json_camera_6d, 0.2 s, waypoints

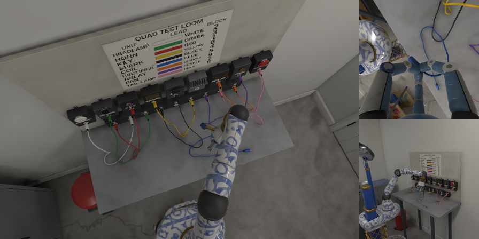R 153 116 1083, -23 53 81, 67 -52 53, 0, tips 0 -6 131, 8 3 134, -8 3 134. Base. Camera 1225, 0 -32 -95
{"arm": {"position": [0.153, 0.116, 1.083], "rotation": [-0.704, -0.670, 0.235, 0.671, -0.519, 0.530], "gripper": 0.000, "thumb": [0.000, -0.006, 0.131], "index": [0.008, 0.003, 0.134], "middle": [-0.008, 0.003, 0.134]}, "base": [0.000, 0.000, 0.000]}

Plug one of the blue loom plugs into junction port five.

{"arm": {"position": [0.143, 0.109, 1.080], "rotation": [-0.556, -0.788, 0.265, 0.775, -0.377, 0.507], "gripper": 0.015, "thumb": [0.000, 0.008, 0.119], "index": [-0.017, -0.010, 0.109], "middle": [0.017, -0.010, 0.109]}, "base": [0.000, 0.000, 0.000]}
